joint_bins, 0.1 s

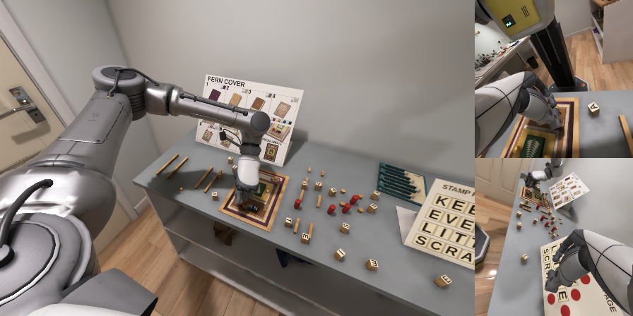R joints 33 103 -32 119 124 -52 -38, 499 -419 153, 0 0 -100, 50 87 0, 9, tips 17 33 122, 18 69 124, 7 47 80, -11 43 71. L joints 81 58 -85 110 129 -82 -85, 467 197 39, -11 17 -98, 86 51 -1, 0, tips 18 -41 123, 20 -62 124, 7 -48 70, -11 -46 62. Torso joints 653. Base. Head 26 41. Camera 131 35 540, 68 32 -66, 43 -90 0

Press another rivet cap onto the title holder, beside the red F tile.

128 128 128 128 128 128 128 23 128 128 128 128 128 128 128 128 128 128 128 128 128 128 128 128 128 128 128 1 128 128 128 128 128 128 128 128 128 128 128 128 128 128 128 128 128 128
